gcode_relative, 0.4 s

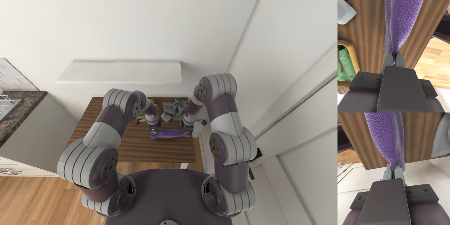R 419 -116 129, 3 0 -100, 100 0 3, 11. L 420 92 130, 0 0 -100, -100 1 0, 11. Base. Head 0 52. Camera 18 0 845, 61 0 -79, 0 -100 0

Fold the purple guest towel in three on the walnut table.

T1 G91 G1 X12.9 Y0.4 Z16.4 A-0.2 B0.3 C0.0 S6.3
T2 G91 G1 X12.7 Y-0.4 Z15.7 A0.4 B0.5 C0.0 S6.9
